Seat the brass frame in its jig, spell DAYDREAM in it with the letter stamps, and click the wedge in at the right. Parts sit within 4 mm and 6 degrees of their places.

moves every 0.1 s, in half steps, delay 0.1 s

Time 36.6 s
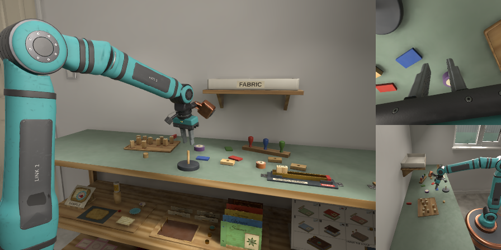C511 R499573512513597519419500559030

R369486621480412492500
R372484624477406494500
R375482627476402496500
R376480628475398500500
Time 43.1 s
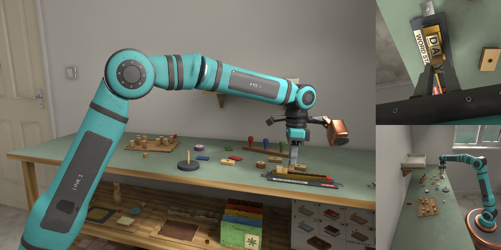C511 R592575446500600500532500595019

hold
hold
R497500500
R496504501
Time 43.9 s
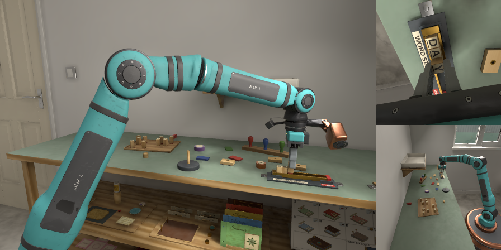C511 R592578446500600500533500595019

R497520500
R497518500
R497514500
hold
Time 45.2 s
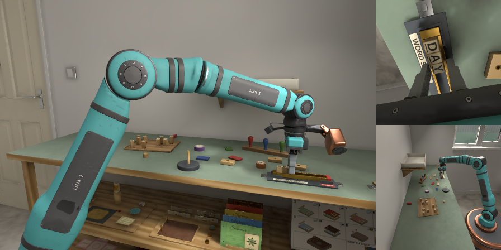C511 R592582446500600500533500595030

R442422533501492499500
R406424553500488500500
R376442571500482500500
R359460580500480500500
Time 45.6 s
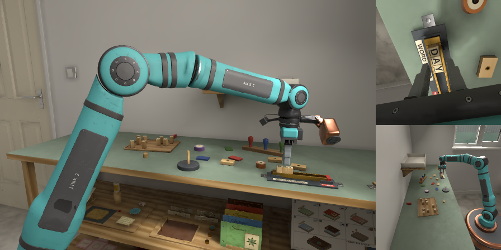C511 R586573450500600500530500595030

R352476584500480500500
R348484586500480500500
R348488586501480501500
R346492587501480501500
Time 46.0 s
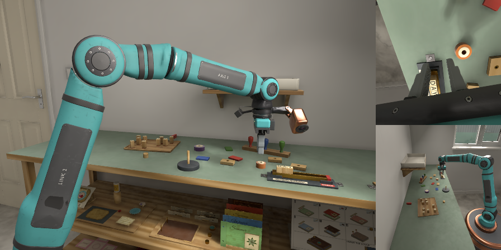C511 R565568462501600500520500598030

R346492587501480501500
R346494587501478501500
R346494587500478500500
R348494586500478500500
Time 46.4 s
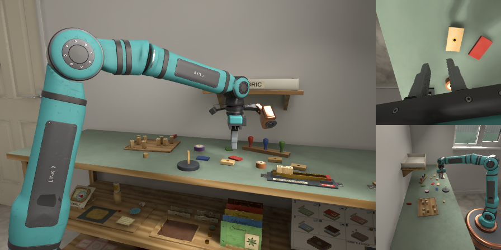C511 R543568475500600500510500600030

R346494587500480500500
R346496587501480501500
R348496589501480501500
R348496589501478501500
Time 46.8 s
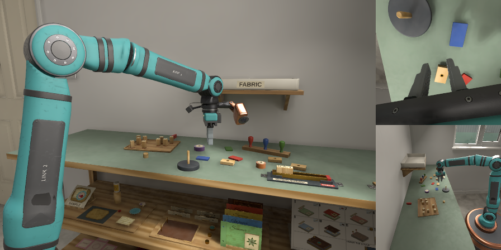C511 R521567489501600499499501600030

R348494589501478501500
R346496587501478501500
R346496587501480501500
R346496587501480501500
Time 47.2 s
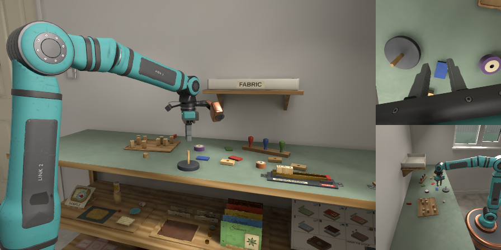C511 R499567502501600500488501599030

R348498589501480501500
R348498589501478501500
R348498589501478501500
R348500589501478501500
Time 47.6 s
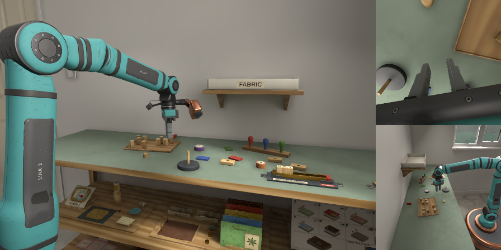C511 R477567515501600500478500597030

R346500590501480501500
R346504590500480503500
R346508590500480503500
R351514586501480501500
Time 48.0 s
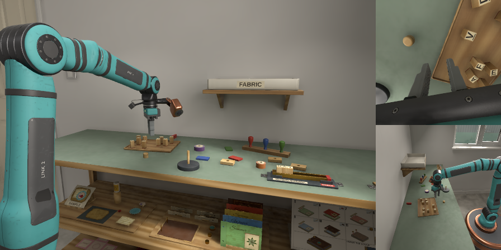C511 R454567528501600500467500594030

R368528577501482501500
R391540561501484501500
R428536541
hold
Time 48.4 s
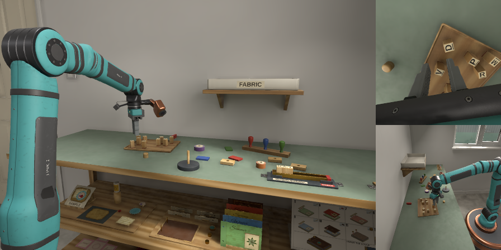C511 R434571540501600500458500591030

hold
R494502503
R497500500500500500500
hold
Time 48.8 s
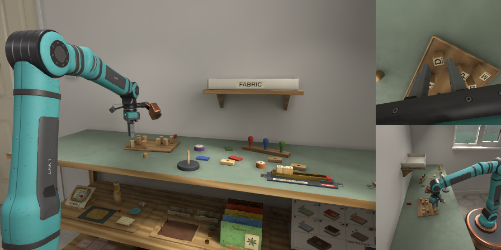C511 R429574543500600500456500590030

hold
R501518499
R503536497
R503550497
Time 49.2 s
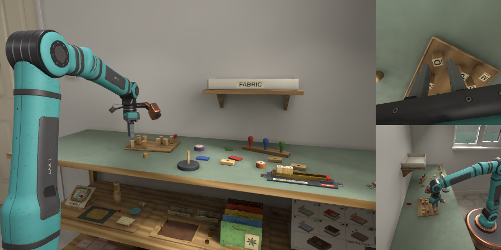C511 R429574544500600500456500590030

R503546497
R500532497
hold
hold
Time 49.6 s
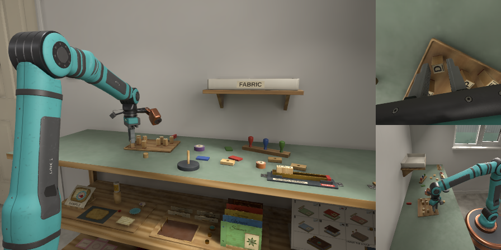C511 R429581543500600500456500590030

hold
hold
R500498497500500500470
hold
hold
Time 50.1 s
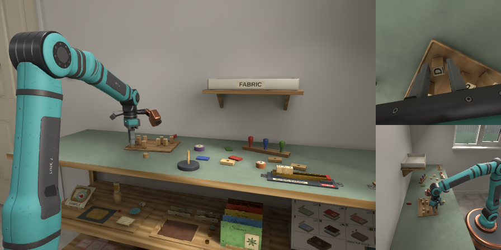C511 R429582543500600500456500590030

hold
R501492499
R503462497500498500500
R510428493500496500500
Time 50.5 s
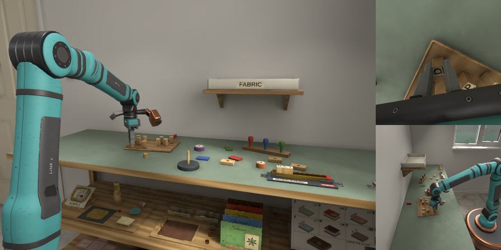C511 R429582543500600500456500590019

R537404474503488500500
R569400453503478500500
R604420431504466501500
R630446417504458501500
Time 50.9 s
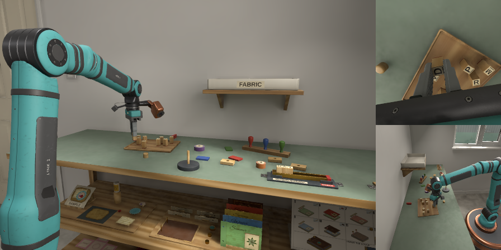C511 R435570540500600501450499587019

R642468407504454499500
R648484404504452499500
R649488403506450497500
R651494404503448497500
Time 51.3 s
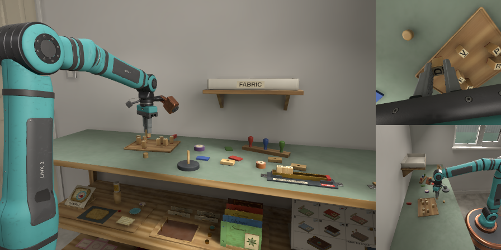C511 R455565527499600503431497573019

R652496403503446497500
R654496404503446497500
R654496404503446497500
R652496406501444496500
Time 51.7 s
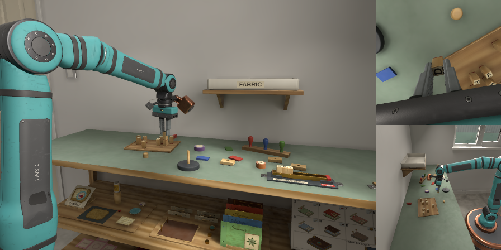C511 R478564513498600505414496551019

R654496407501444496500
R654496407501442496500
R655496409501440496500
R655494409500440494500
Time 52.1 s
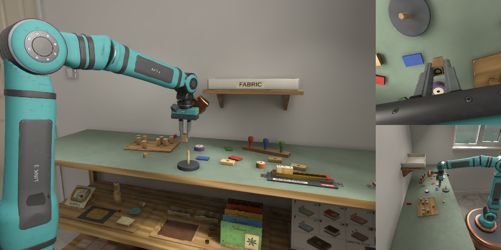C511 R501564499498600505403497525019

R654494410500438494500
R654494410500438494500
R655494411500436494500
R655494411499436496500
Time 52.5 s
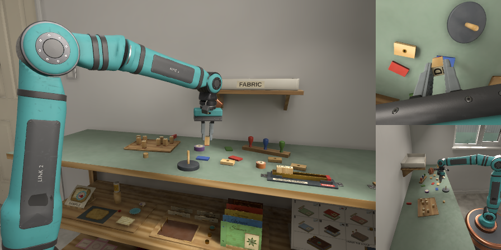C511 R523563486498600506400499493019

R658494411499434496500
R655496411496434496500
R655496411497434494500
R655496411497434494500
